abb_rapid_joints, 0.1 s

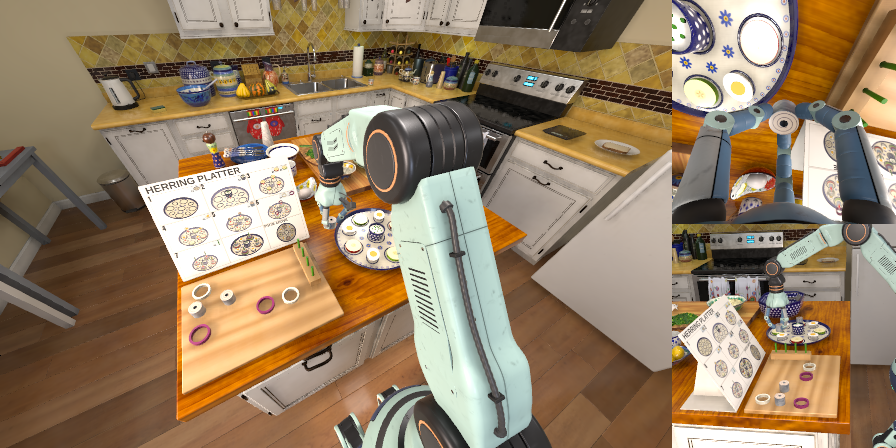R joints 7 27 84 1 61 -81, 534 -67 107, -1 0 -100, 28 96 0, 30, tips 0 -23 146, 20 11 146, -19 11 146. Torso joints 276. Base. Camera 45 172 616, 64 -33 -70, -47 -89 0
MoveAbsJ [7.2,27.2,84.2,1.1,61.4,-81.4], vmax, fine, tool0;
g_MoveTo 29.7;
Set_thumb [0.0,-23.0,146.2];
Set_index [20.2,11.3,145.5];
Set_middle [-19.3,11.3,145.7];
Set_torso [276.3];
Set_base [0.0,0.0,0.0];

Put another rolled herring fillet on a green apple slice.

MoveAbsJ [11.6,30.5,79.6,1.3,62.5,-85.9], vmax, fine, tool0;
g_MoveTo 15.3;
Set_thumb [0.0,-20.2,145.3];
Set_index [16.5,9.9,144.4];
Set_middle [-16.1,9.7,144.6];
Set_base [-0.1,0.1,0.0];
